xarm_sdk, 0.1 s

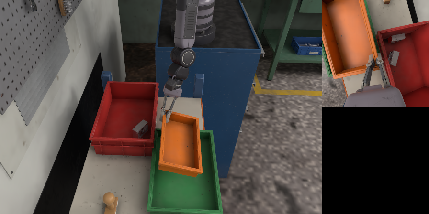R 481 323 115, 50 14 -85, 66 -70 27, 4. Camera 913 784 726, -50 -55 -67, -74 67 0
arm.set_servo_cartesian([480.9, 323.0, 115.4, 162.6, -26.6, 51.1])
arm.set_gripper_position(32)

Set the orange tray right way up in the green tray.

arm.set_servo_cartesian([486.4, 340.9, 86.4, 172.6, -26.8, 46.6])
arm.set_gripper_position(2)
